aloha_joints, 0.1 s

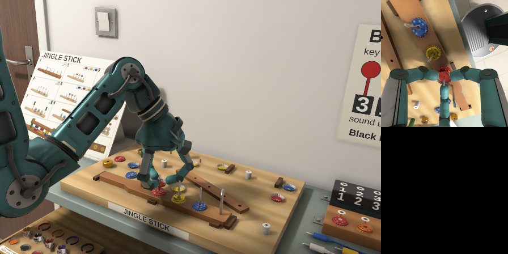R joints 9 1 127 -28 -98 -145, 387 -98 61, 0 0 -100, -58 82 0, 25, tips 0 -22 136, 17 10 136, -18 10 136. Torso joints 682. Base. Camera -133 -460 414, 82 46 -33, 50 -86 5
[0.150, 0.023, 2.221, -0.487, -1.702, -2.536, 0.17, 0.000, -0.022, 0.136, 0.017, 0.010, 0.136, -0.018, 0.010, 0.136, 0.682, 0.000, 0.000, 0.000]

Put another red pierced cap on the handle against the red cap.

[0.150, 0.007, 2.199, -0.485, -1.668, -2.519, 0.07, 0.000, -0.017, 0.133, 0.013, 0.005, 0.133, -0.015, 0.006, 0.134, 0.682, 0.000, 0.000, 0.000]
